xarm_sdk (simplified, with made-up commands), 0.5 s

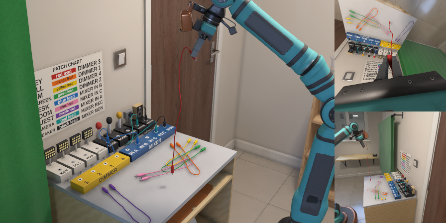R 395 294 555, 24 33 -91, -81 59 0, 12. Camera -710 1126 949, 76 -50 -41, -54 -84 2
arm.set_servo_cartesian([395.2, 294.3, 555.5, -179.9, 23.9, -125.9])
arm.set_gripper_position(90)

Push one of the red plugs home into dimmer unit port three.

arm.set_servo_cartesian([395.3, 294.2, 555.5, -179.9, 23.9, -125.9])
arm.set_gripper_position(0)
